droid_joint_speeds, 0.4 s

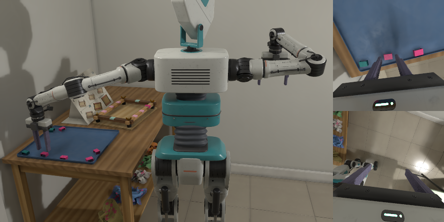R joints 49 94 -27 120 -76 108 -151, 310 -429 1077, 0 0 -100, 0 -100 0, 128. L joints 102 124 -121 59 96 -68 -79, 3 769 809, 1 0 -100, -26 -97 0, 50. Torso joints 393. Base. Camera -1459 -46 1623, 92 10 -38, 10 -99 -3

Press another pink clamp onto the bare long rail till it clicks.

[0.00, 0.01, 0.00, 0.00, 0.00, -0.01, -0.01, 0.00, 0.18, -0.05, -0.22, -0.15, 0.02, 0.08, -0.04, 0.61, 0.000, 0.000, 0.000, 0.000]
